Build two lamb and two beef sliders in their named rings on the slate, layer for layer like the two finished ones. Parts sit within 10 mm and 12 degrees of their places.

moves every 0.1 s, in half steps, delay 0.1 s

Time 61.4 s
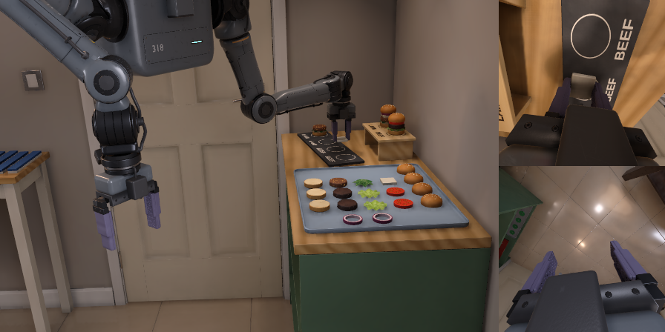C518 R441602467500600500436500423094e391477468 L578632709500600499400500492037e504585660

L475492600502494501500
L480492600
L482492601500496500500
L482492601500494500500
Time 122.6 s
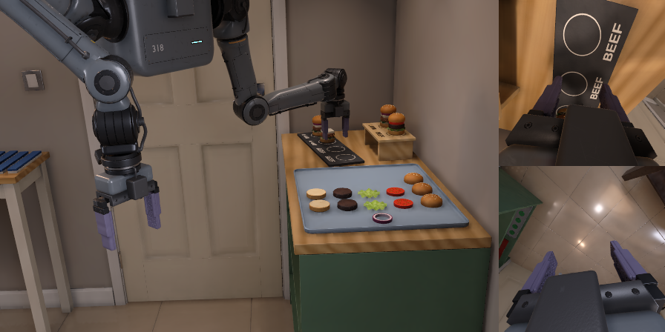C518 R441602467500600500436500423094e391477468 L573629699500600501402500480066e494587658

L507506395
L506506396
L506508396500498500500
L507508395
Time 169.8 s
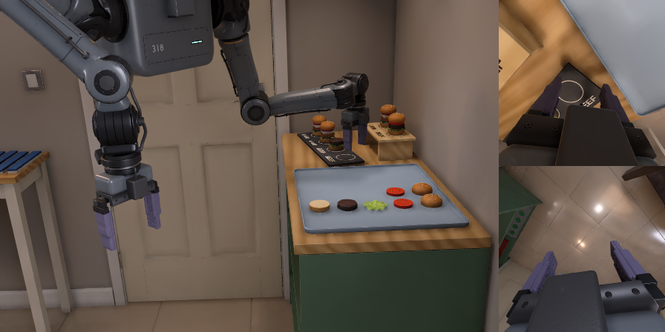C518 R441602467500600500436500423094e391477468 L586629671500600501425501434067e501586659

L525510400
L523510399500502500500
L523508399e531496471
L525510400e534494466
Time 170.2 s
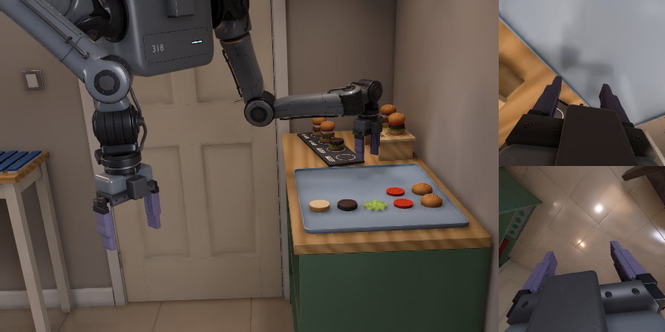C518 R441602467500600500436500423094e391477468 L591632649499600501424500435067e506586653

L525508400e533494456
L523508399498502499500e531492451
L522510400
L523510403500502500500
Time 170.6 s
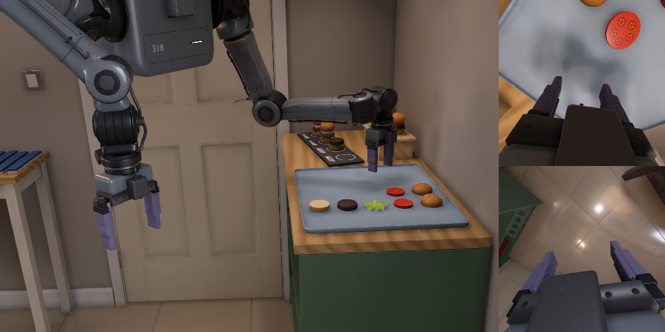C518 R441602468500600500436500423094e391477468 L596634626500600501423500436067e514584644

L522508409
L517506432
L510504456
L504502480
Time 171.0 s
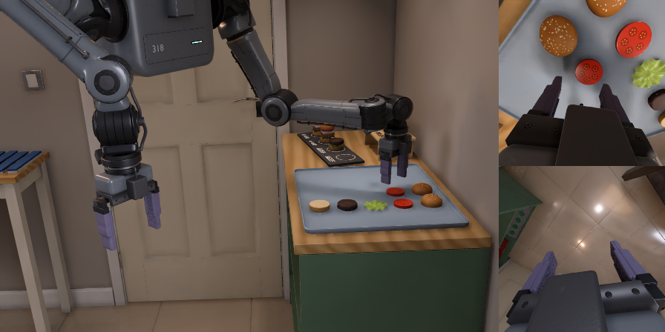C518 R441602467500600500436500423094e391477468 L601636607500600501423500437067e520581633

L501500494
hold
hold
L498526499498500499497
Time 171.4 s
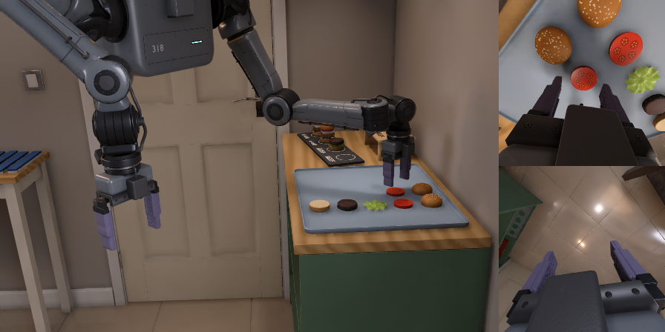C518 R441602468500600500436500423094e391477468 L602636604500600501423500437067e521580631

L496550498
L495542497
L500520500498502499500
L501508503
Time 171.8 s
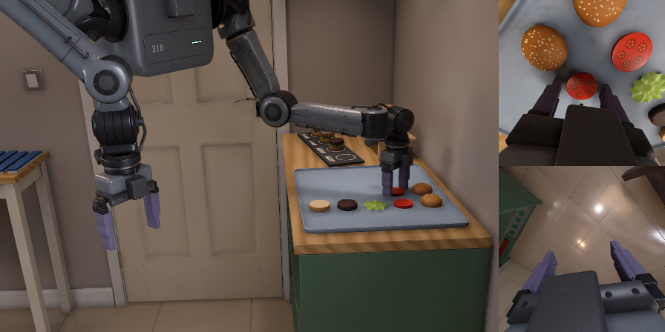C518 R440602467500600500436500423094e391477468 L601644604500600500423500437067e519581626

L499504502500500500500
hold
hold
L500498500500500500497
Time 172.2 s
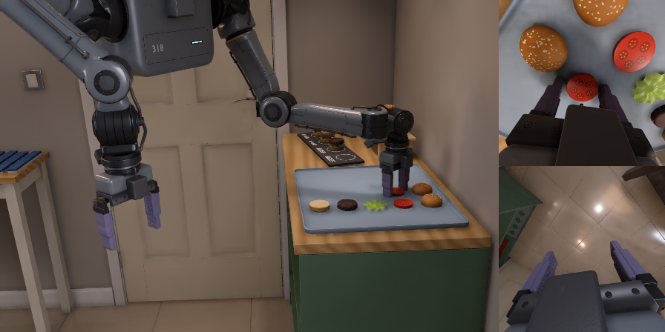C518 R441602467500600500436500423094e391477468 L601644604500600499422500437064e518581626

hold
L500500500500500500497
hold
L500500500500500500497
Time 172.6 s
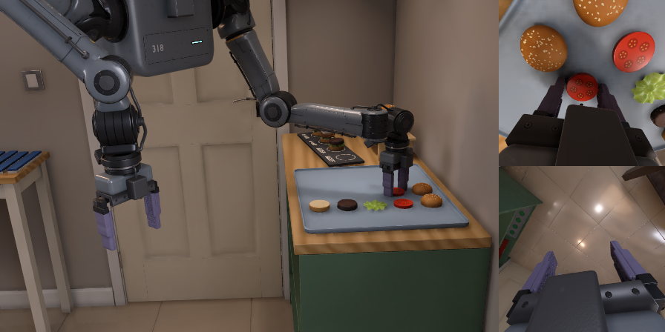C518 R441602467500600500436500423094e391477468 L601644604500600499422500437058e518581626

hold
L500500500500500500497
hold
L500500500500500500497
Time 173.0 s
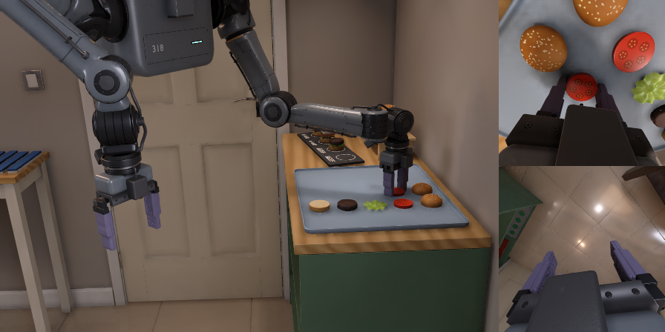C518 R441602467500600500436500423094e391477468 L601644604500600499422500437052e518581626

L500498500
L500486500
L500472500500500500497
L502462501
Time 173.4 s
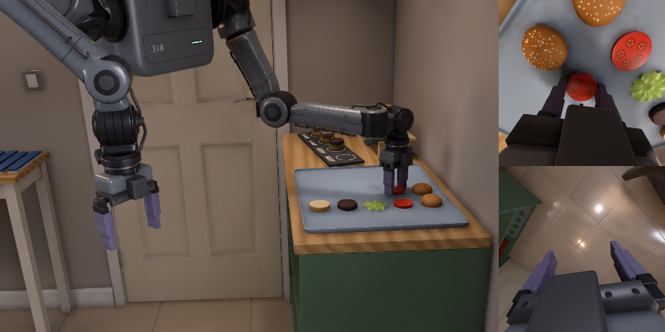C518 R441602467500600500436500423094e391477468 L601642604500600499422500437050e518581627

L500462500
L500476500
hold
hold
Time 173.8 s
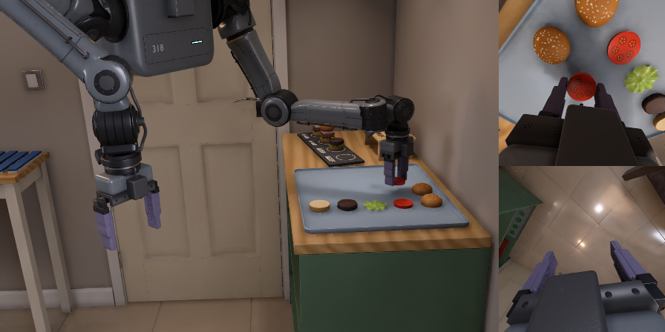C518 R441602468500600500436500423094e391477468 L601636604500600499422500437048e519581630

L497498519
L492496541
L485496569500498500500
L479496589500496500500
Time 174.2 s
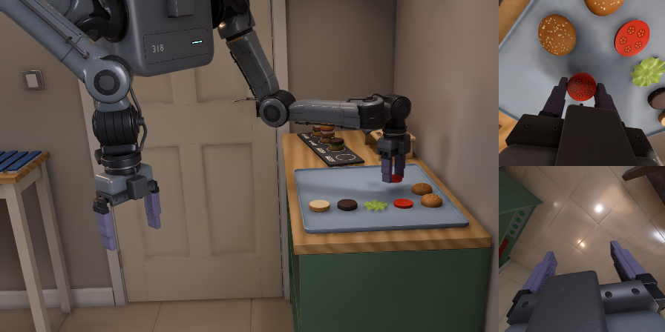C518 R441602467500600500436500423094e391477468 L600635610500600499422500437048e518582633

L476494599502494501500
L477492601502494501500
L478492600500494500500e474506547
L478494600500496500500e476504544
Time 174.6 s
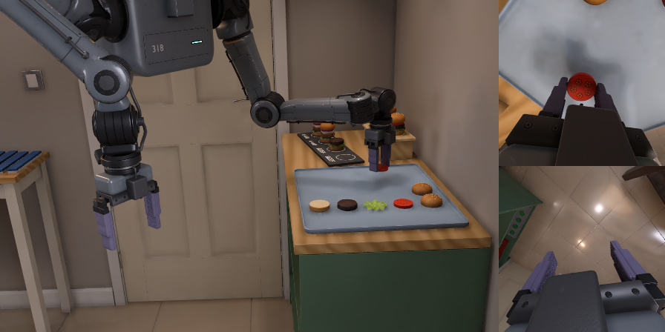C518 R441602468500600500436500423094e391477468 L595634632500600500425500434048e511585645

L477494601500496500500
L477492601502494501500
L475492600502494501500
L477492601500496500500
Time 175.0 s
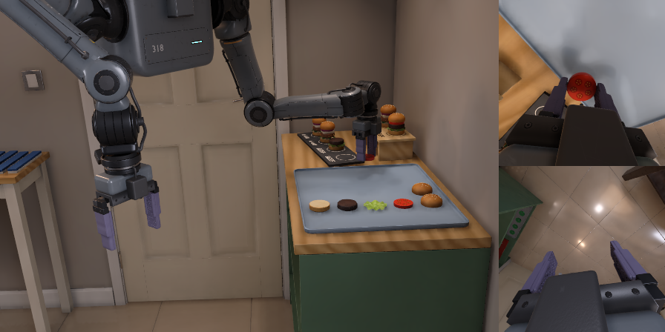C518 R440602468500600500436500423094e391477468 L589632655500600500428500431048e505586654

L477494601500496500500
L477494601502494501500
L478494600502494501500
L478492600502496501500
